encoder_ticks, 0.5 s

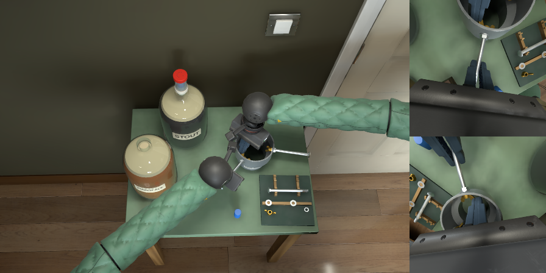R joints 99 12 -107 80 -67 72 113, 816 149 99, -14 16 -98, 77 64 -1, 0. L joints 85 57 -91 117 -99 63 11, 740 206 86, 26 -32 -91, -77 -64 0, 8. Torso joints 554. Base. Camera 299 372 1297, 44 -8 -90, -19 -98 0
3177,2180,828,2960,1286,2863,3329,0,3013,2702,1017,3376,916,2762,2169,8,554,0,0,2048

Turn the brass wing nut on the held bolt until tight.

3176,2178,829,2957,1286,2864,3329,0,3012,2702,1018,3376,916,2762,2169,0,553,0,0,2048
